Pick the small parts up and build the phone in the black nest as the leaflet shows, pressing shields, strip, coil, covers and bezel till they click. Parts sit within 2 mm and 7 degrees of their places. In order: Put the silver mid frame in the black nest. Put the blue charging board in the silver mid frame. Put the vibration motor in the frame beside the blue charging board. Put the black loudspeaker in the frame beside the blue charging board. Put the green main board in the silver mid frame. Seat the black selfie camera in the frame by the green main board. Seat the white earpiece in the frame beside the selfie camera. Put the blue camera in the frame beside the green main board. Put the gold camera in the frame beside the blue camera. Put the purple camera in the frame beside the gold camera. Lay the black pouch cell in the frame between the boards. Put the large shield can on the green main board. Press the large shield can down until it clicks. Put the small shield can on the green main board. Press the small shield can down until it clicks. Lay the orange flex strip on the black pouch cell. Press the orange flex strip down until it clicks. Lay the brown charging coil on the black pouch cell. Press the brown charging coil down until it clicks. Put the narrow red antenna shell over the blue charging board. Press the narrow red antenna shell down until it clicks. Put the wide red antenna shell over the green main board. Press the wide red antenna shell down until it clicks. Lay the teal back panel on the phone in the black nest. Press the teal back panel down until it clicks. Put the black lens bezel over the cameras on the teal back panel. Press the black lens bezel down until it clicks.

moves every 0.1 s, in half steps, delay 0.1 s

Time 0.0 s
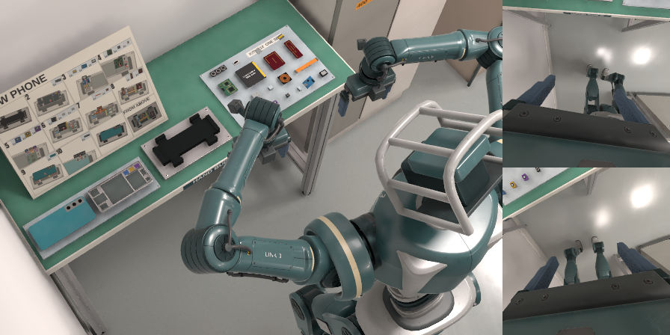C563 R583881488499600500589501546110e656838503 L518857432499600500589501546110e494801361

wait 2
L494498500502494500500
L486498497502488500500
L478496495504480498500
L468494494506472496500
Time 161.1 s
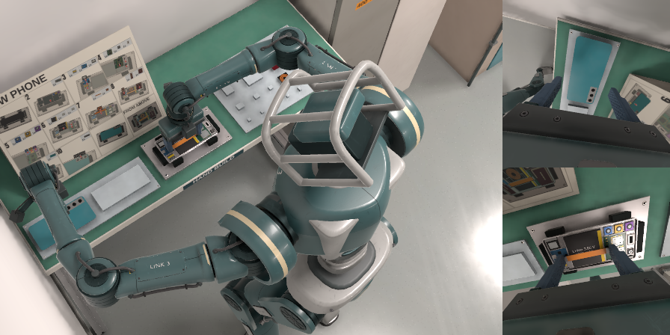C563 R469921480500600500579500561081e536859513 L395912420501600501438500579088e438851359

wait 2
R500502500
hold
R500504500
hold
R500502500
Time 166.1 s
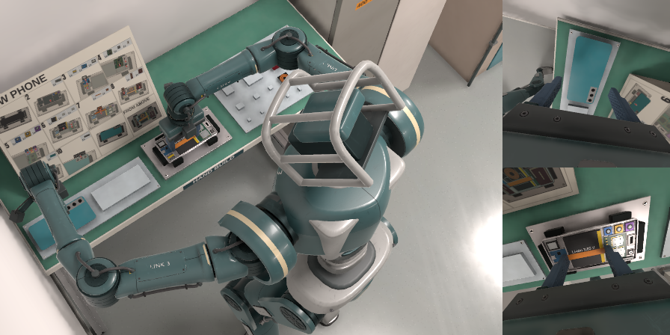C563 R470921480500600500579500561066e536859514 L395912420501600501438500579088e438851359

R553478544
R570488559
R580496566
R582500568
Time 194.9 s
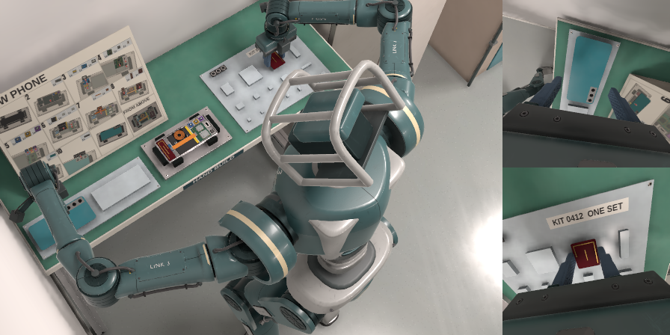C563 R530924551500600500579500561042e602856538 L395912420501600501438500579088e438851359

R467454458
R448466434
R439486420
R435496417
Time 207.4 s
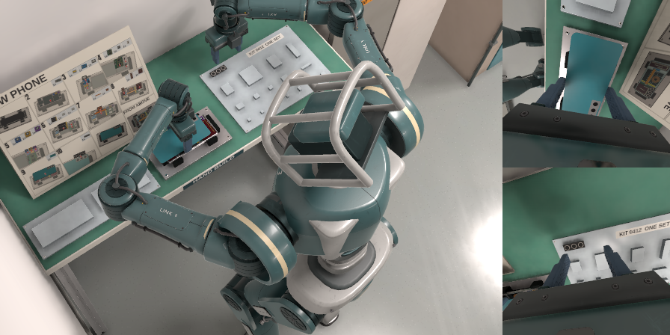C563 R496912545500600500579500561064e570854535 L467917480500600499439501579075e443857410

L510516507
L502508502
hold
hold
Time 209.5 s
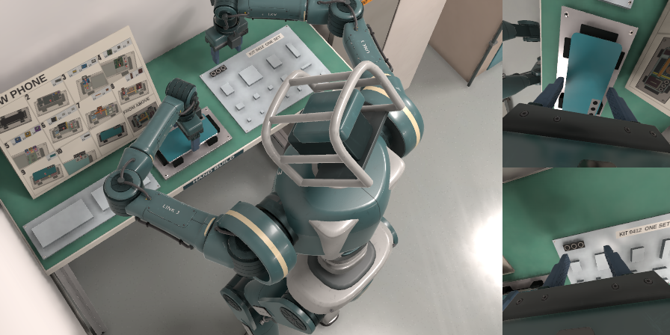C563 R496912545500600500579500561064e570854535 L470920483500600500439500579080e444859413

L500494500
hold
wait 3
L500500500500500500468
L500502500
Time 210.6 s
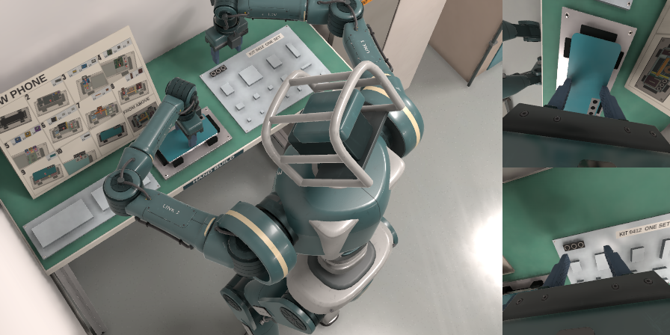C563 R496912545500600500579500561064e570854535 L470919483500600500439500579049e444859413

L500504500
L500504500
hold
hold
hold
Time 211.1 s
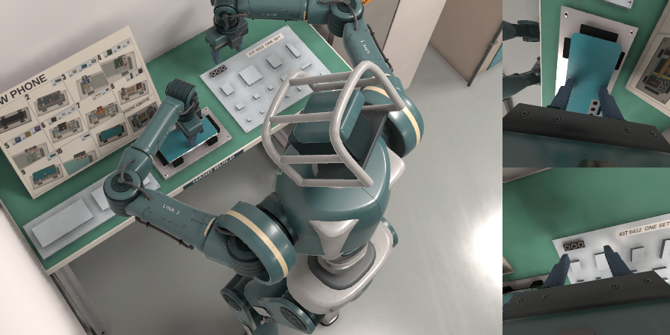C563 R496912545500600500579500561064e570854535 L470920483500600500439500579048e444859413

L502506500
L502510500
L500514500
L500518500
L500520500
L500524500
hold
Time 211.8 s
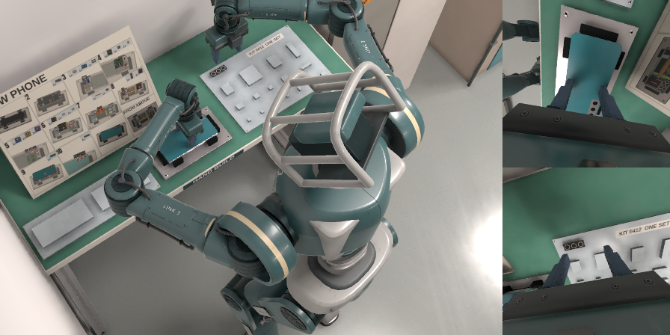C563 R496912544499600500579500561064e570854535 L470920483500600500439500579048e445859413

hold
L500516500
L500510500
L500506500500500500500
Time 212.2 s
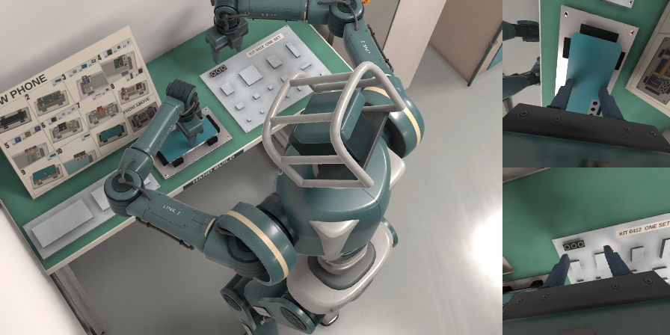C563 R496912544500600500579500561064e570854535 L470921483500600500439500579048e445859413

L500504500
L500502500
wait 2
R492508495 L500490500
R485520489 L500474500
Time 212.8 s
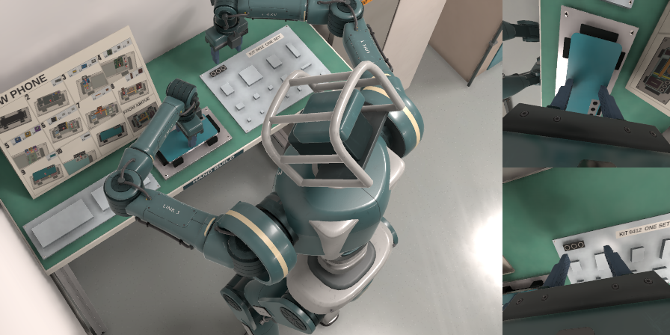C563 R495912545500600500579500561064e570854535 L470921483500600500439500579048e445859413

R477534482 L494450498e494468496
R471542480 L487436489500500500532
R479540485 L464442469
R489532491 L441456450
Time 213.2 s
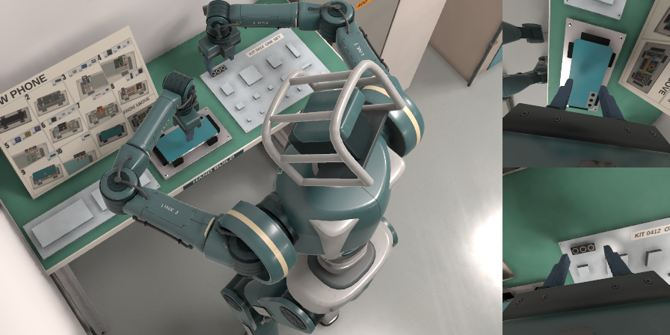C563 R490920541500600500579500561064e565856533 L468909481500600500439500579053e443854411

R494518496 L428474437
R498508498 L426488433
L426492433
L426492435
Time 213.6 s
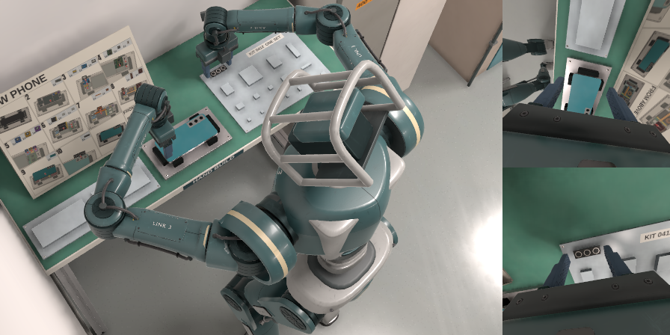C563 R489923540500600500579500561064e563859532 L452904466500600500439500579080e438850395

L424492435
L424492433
L426494433
L430494437
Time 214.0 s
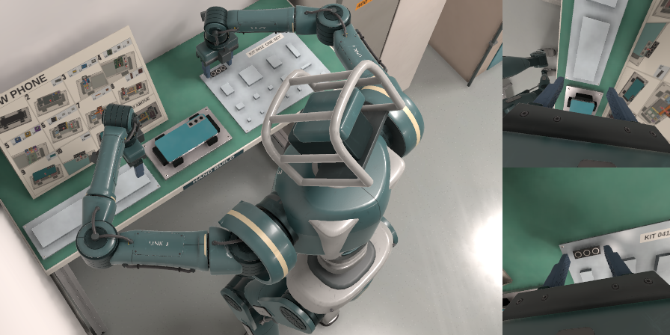C563 R489923540500600500579500561064e563859532 L436902452500600500439500579080e436850379

L438494446
L451496459
L468498472
L479498481
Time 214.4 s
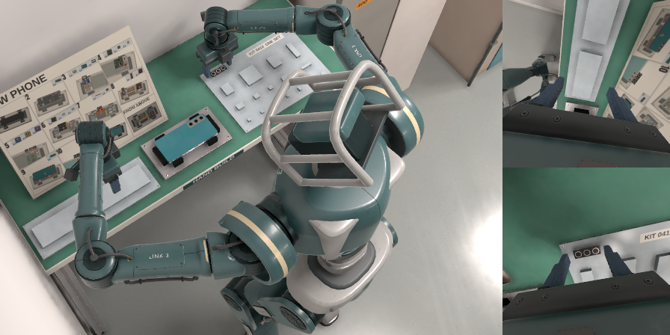C563 R489923540500600500579500561064e563859532 L424901441501600501439500579080e436849368

L489498489
hold
hold
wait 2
R500504500500500498496
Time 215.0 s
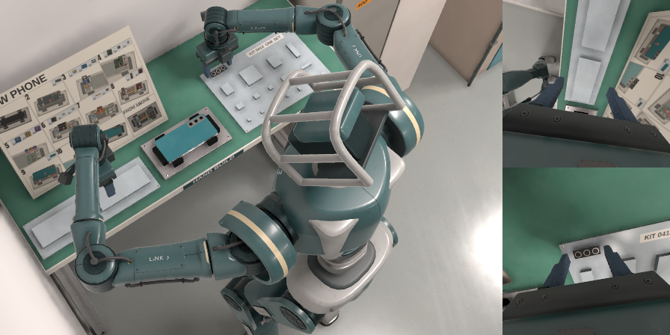C563 R489923540500600500579500561064e563859532 L422901439500600500439500579080e437849366

R500508500
R502512500
R502512500
hold
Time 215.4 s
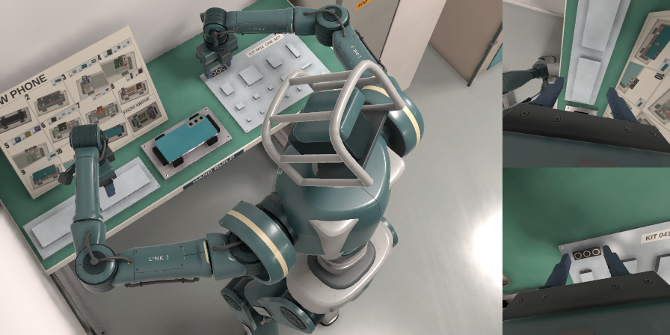C563 R489925540501600500579500561060e563859532 L422901439500600500439500579080e437849366

R500504500
hold
hold
R498498500500500500488
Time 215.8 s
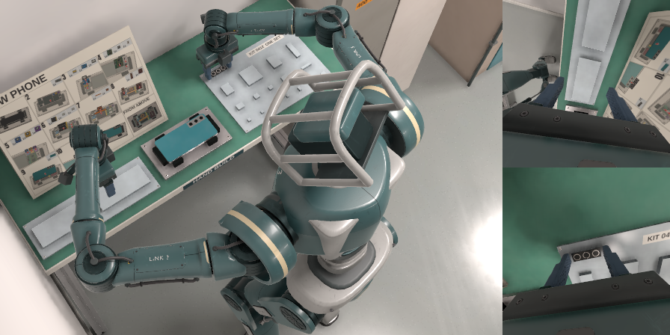C563 R490926540501600500579500561060e563860532 L422901439500600500439500579080e437849366

hold
R500500500
hold
hold
R500500500500500500496
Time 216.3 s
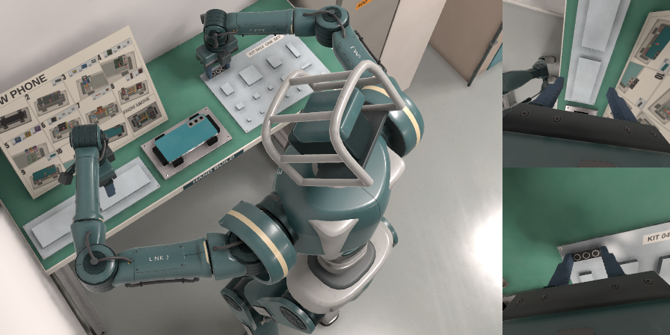C563 R489926540501600500579500561051e563860532 L422901439500600500439500579080e437849366

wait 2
R500488500
R498476498
R495462484
R490456463
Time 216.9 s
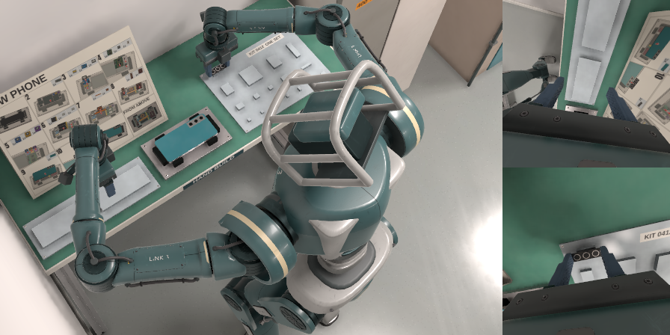C563 R489922540501600500579500561051e563859532 L422901439500600500439500579080e437849366

R480464437
R474480416
R470492406
R472498408
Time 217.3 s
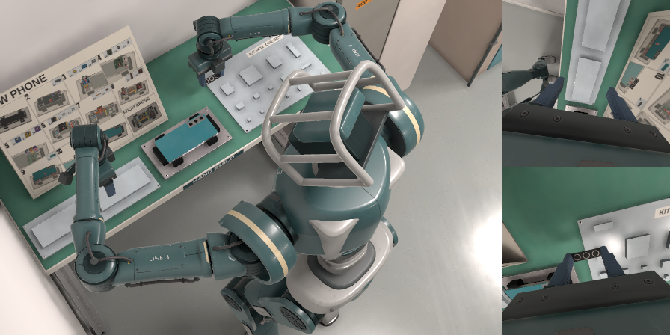C563 R485916524501600500579499561051e560856531 L422901439500600500439500579080e437849366

R474500408500500502500
R472502408
R475504418
R481508433
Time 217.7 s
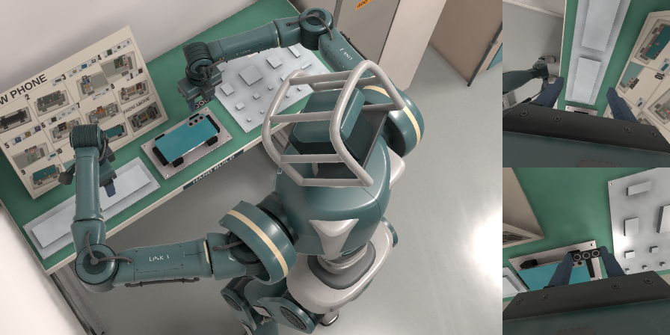C563 R479916504500600500579500561051e552856527 L422901439500600500439500579080e437849366

R487514455
R492518473
R497514488
hold
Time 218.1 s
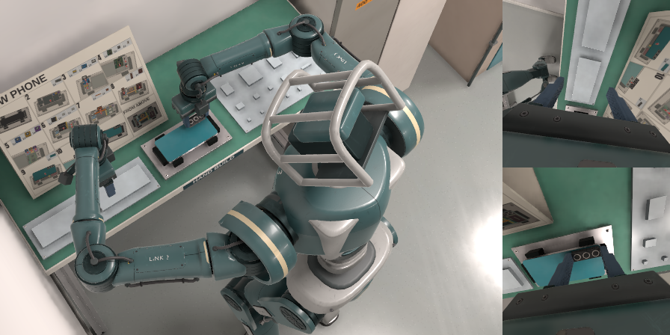C563 R476919495500600500579500561051e546858523 L422901439500600500439500579080e437849366

R500502500
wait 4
R500502502
R500504502
hold
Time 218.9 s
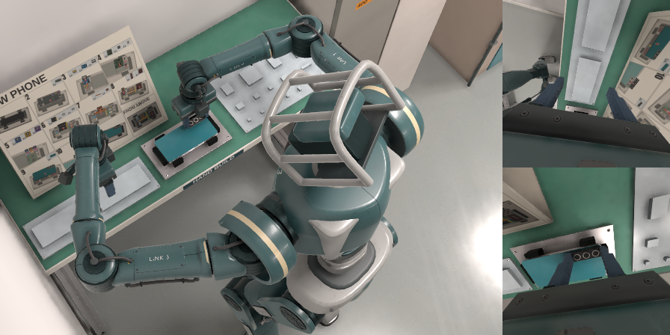C563 R476920495500600500579500561051e546859523 L422901439500600500439500579080e437849366

R500502500
hold
R500502500500500500510
R500500500500500500505
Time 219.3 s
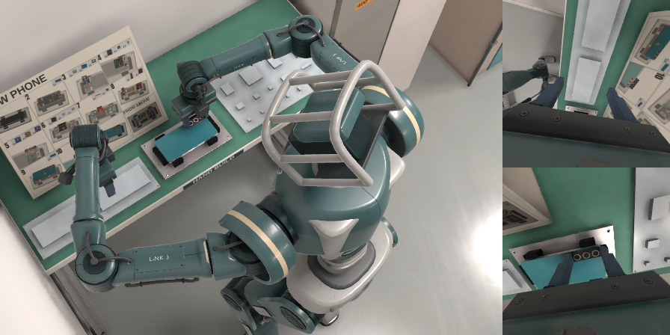C563 R476920496500600500579500561052e546859523 L422901439500600500439500579080e437849366

hold
R500496500
R500492500
R500490500
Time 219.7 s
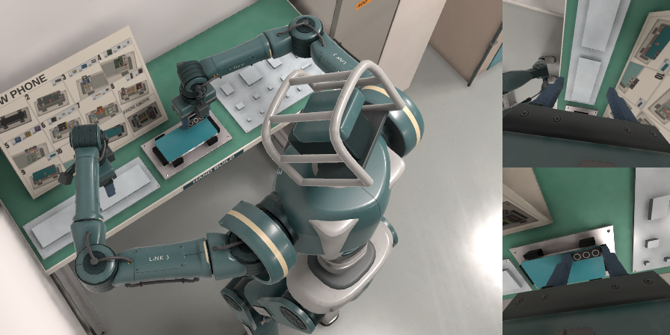C563 R476920496500600500579500561056e546859523 L422901439500600500439500579080e437849366

R500492500
R500494500
R500498500
hold
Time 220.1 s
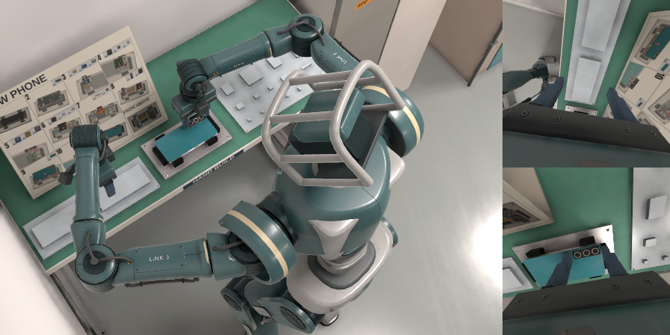C563 R476918496500600500579500561056e546858523 L422901439500600500439500579080e437849366

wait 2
R500500500500500500468
R500502500
R500504500
R500506500
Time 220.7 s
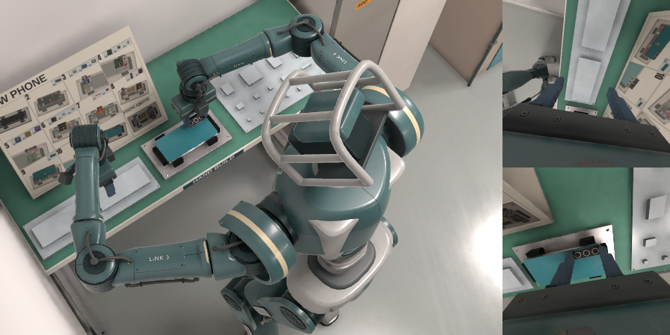C563 R476918496500600500579500561043e546858523 L422901439500600500439500579080e437849366

hold
R500504500
R500506500
hold
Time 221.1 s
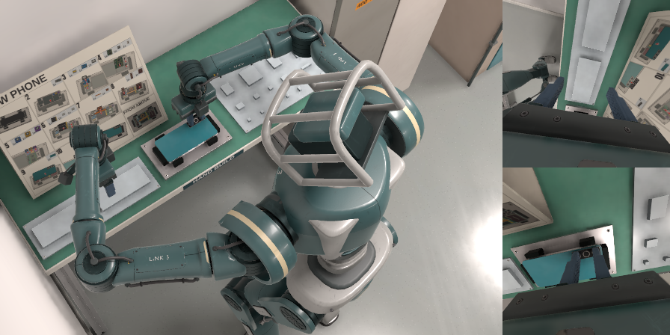C563 R476919496500600500579500561024e546859523 L422901439500600500439500579080e437849366

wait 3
R500506500
R500510500
R500514500
R502518500
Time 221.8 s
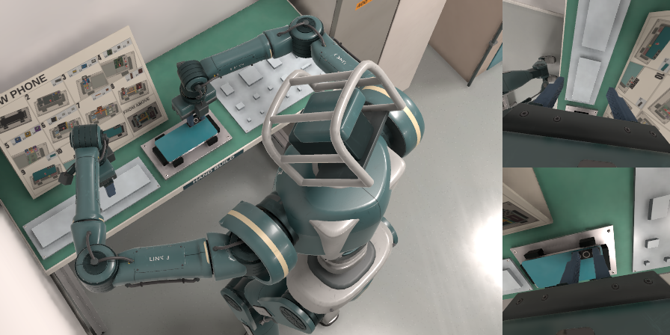C563 R476920496500600500579500561024e546859523 L422901439500600500439500579080e437849366

R502522500
R502524500
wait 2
R502518500
R502512500
